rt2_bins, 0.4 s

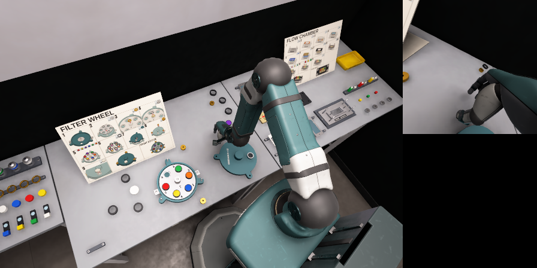R 482 -147 911, 8 13 -99, 83 -55 0, 28, tips 15 17 124, 15 77 125, 6 43 74. Base. Camera 178 338 1943, 31 -37 -88, -66 -75 9

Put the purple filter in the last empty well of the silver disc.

0 146 58 120 108 141 132 179 128 128 128 128 128 128 128 128 128 128 128 128
